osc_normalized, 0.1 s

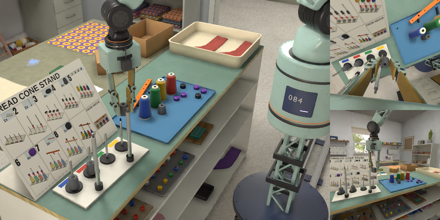R 650 -509 190, -1 0 -100, -86 51 1, 36. Base. Camera 1592 202 931, -73 -42 -54, -50 86 1

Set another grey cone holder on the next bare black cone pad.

[0.088, -0.013, 0.000, 0.000, -0.001, 0.114, 0.64, 0.000, 0.000, 0.000]
